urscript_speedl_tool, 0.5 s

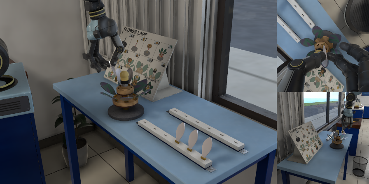R -113 393 1206, 22 97 2, -96 22 15, 0, tips 0 -3 173, 30 51 178, 0 17 176, -30 51 178. Base. Camera 640, -1 40 92, 100 3 0

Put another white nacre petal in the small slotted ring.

speedl(in_tool([-0.064, 0.017, 0.073, -0.03, -0.10, -0.43]), a=5)
rq_move(255)
set_thumb([0.000, 0.000, 0.000])
set_index([0.000, 0.000, 0.000])
set_middle([0.000, 0.000, 0.000])
set_ring([0.000, 0.000, 0.000])
set_base([0.000, 0.000, 0.000])
